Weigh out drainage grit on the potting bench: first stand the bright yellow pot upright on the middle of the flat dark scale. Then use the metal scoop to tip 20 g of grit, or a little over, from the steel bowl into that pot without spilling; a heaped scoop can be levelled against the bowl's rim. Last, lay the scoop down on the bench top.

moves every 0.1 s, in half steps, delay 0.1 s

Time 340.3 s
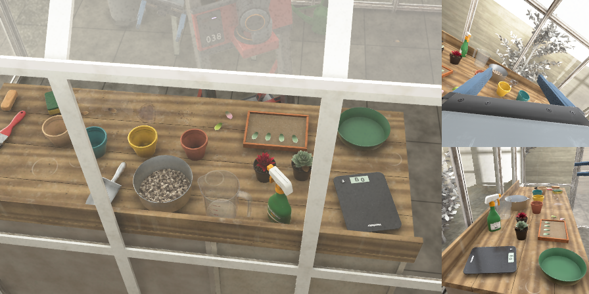C550 R436806630490506401408462507128e528741708

hold
R500504496503498502500
R499512487511494505500
R497522475522486510500
R499534464532480513500
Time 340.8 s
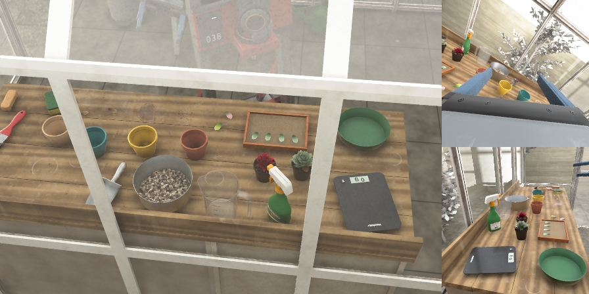C550 R436807629492510401409460503128e527740708

R498544456540474519500
R498546451541472524500
R495548452541470529500
R497546453540470530500
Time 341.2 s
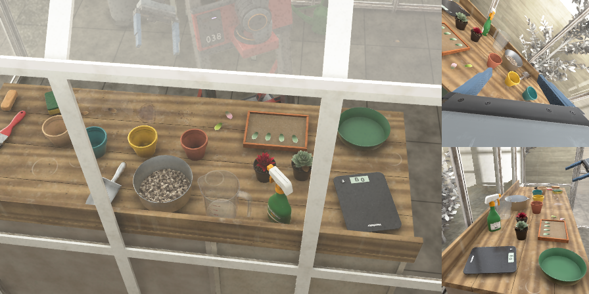C550 R435817618508540409419449471128e520740708

R493544455539470532500
R493542455535468534500
R492542457531468537500
R492542454530468538500
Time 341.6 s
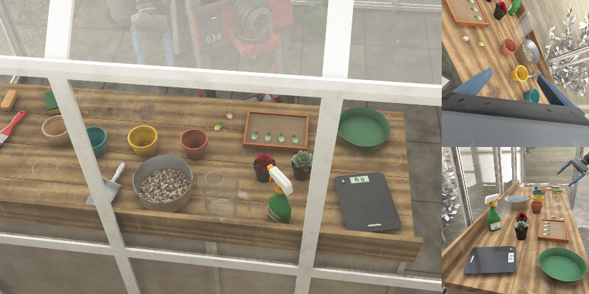C550 R434826610515563424440445442128e512740704

R490538456527468539500
R490538456524466540500
R489536457522464540500
R488536456521464542500
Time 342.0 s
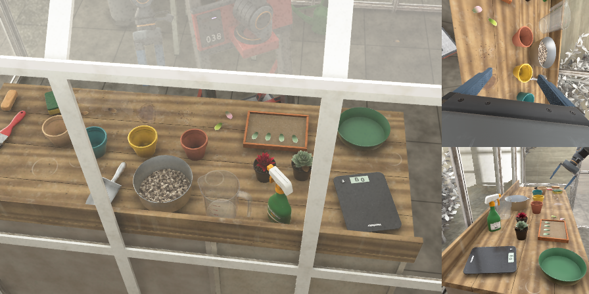C550 R432836599509583445478448418128e505741698

R488534456518464542500
R489534455515462543500
R487534454512462544500
R488532456511462543500
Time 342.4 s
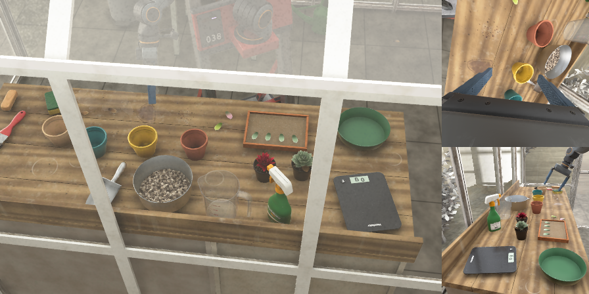C550 R429843590496590457518458411128e501743691

R489530455511460543500
R487530454509460541500
R488528452505460541500
R488528452502460542500
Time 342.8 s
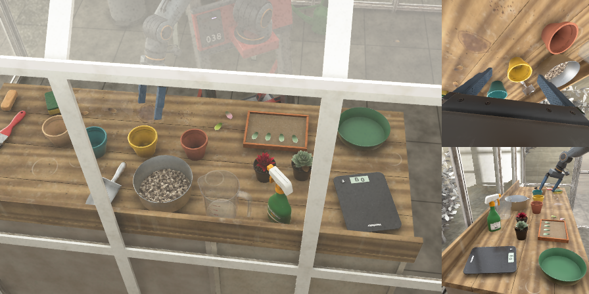C550 R426850580480589460554476420128e500744684

R489526455501460539500
R491524459502464534500
R493516470500474526500
R499510480498482518500
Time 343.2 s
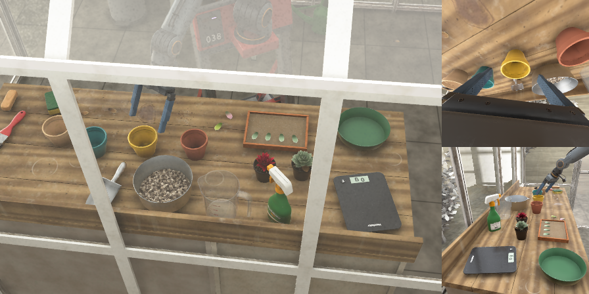C550 R423856571469583454579495438128e499746679

R497504491499490509500
hold
hold
hold
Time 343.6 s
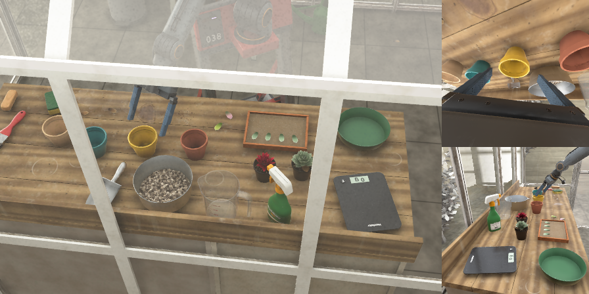C550 R423856569467581452583500444128e498746678

R500502500
R498516496
R493534493
R487548487
R484554480
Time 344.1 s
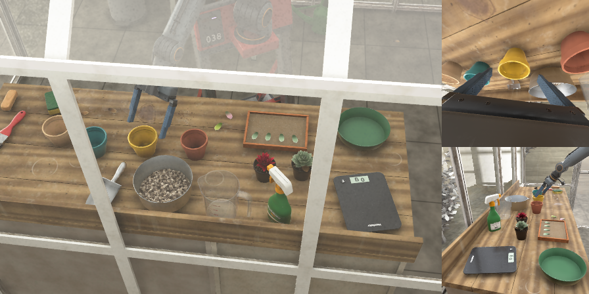C550 R423859568467581452583500444128e497747676

R482554476
R484544478
R487536480
R489528484
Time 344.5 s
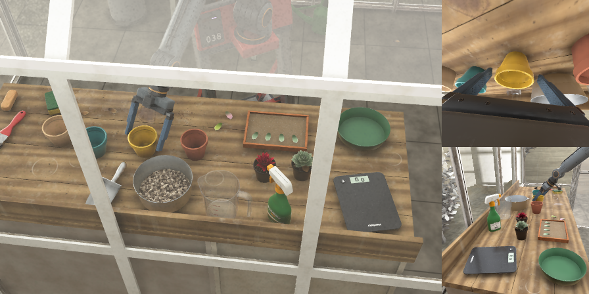C550 R419871564467581452583500443128e491752668

R494514491
hold
hold
R500500500
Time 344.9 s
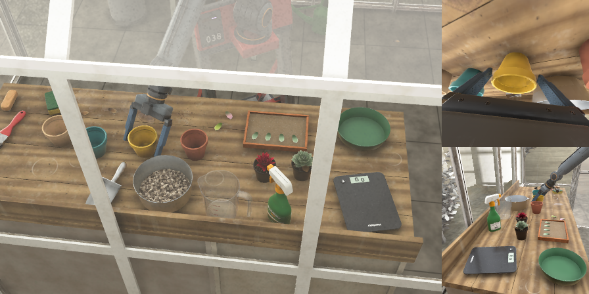C550 R417875561467581452583500443128e489754664

R500500500500500500496
hold
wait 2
R500500500500500500496
hold
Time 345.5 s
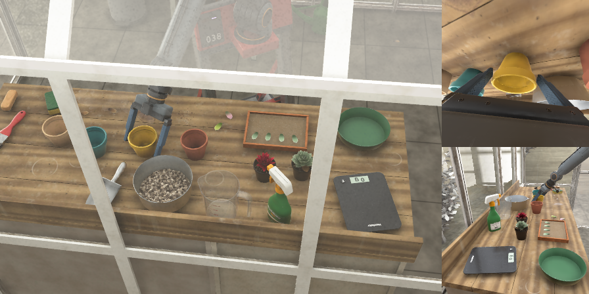C550 R417875561467581452583500443124e489754664

R500500500500500500496
hold
R500500500500500500496
hold
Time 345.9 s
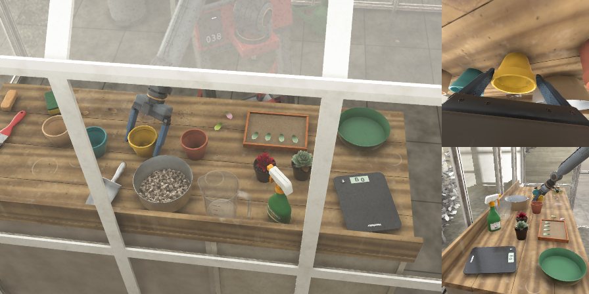C550 R417875561467581452583500443116e489754664

R500500500500500500496
hold
R500498500500500500496
hold
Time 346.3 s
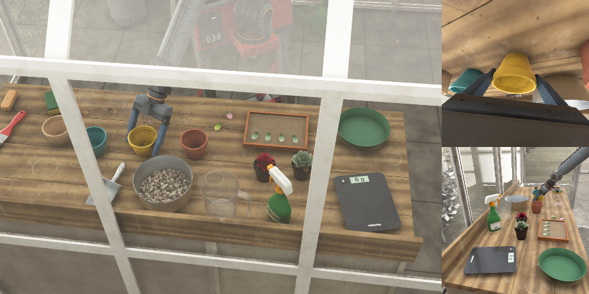C550 R417875561467581452583500443108e488754664

R500500500500500500496
hold
R500500500500500500496
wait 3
R503482499
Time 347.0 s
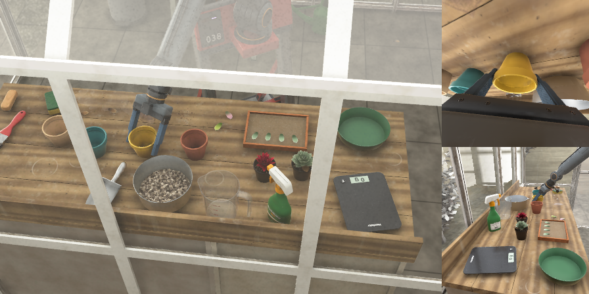C550 R417874561467581452583500443101e489754664

R506460499
R510432499
R513412501
R523398498500498500500
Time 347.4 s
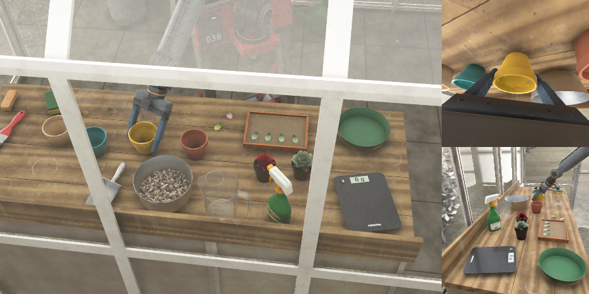C550 R418869561467581452582500443101e491752668

R537396495500496500500
R559408493500492500500
R580422490500488500500
R602446485500482500500
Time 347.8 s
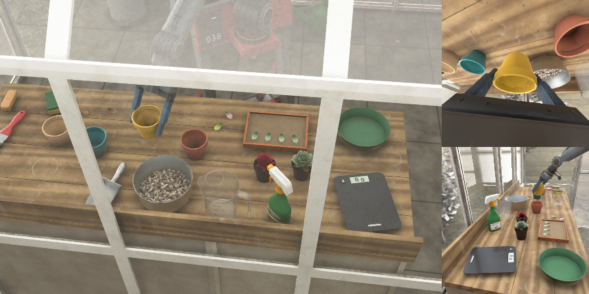C550 R424848561468581451584500445101e499746677

R616468482500480500500
R627484480500478500500
R630494479500476500500
R629496476498476499500
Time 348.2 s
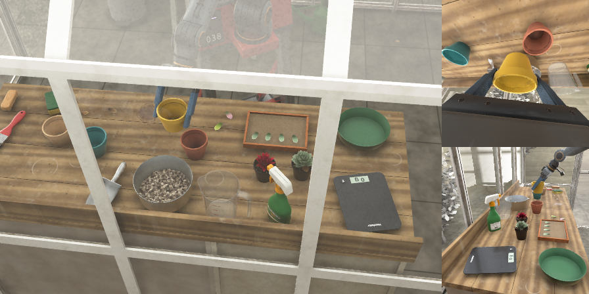C550 R450838557475581447591501458101e508743684

R627496473499478497500
R628496471501478498500
R628498468501476498500
R627498465499476497500
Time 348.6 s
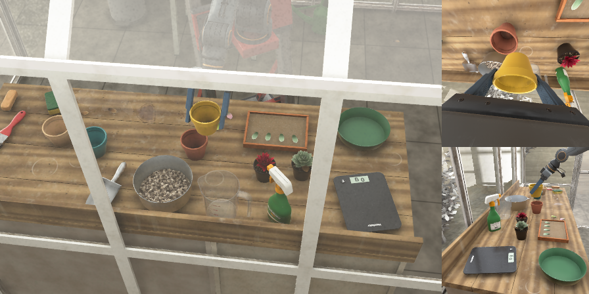C550 R477837551484581444596501473101e513742686

R626500463499478497500
R626500460498478499500
R625500457498478499500
R624500456500478500500
